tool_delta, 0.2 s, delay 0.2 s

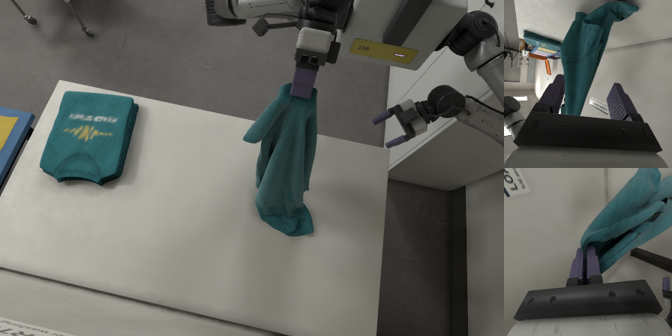R 111 506 339, -17 64 -75, 13 76 63, 3. L 413 814 406, -79 54 -29, 34 0 -94, 70. Base. Camera 1138, 3 94 34, 100 -3 0

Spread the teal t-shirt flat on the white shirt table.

R500500500500500500497 L500500500500500500500 B500500500
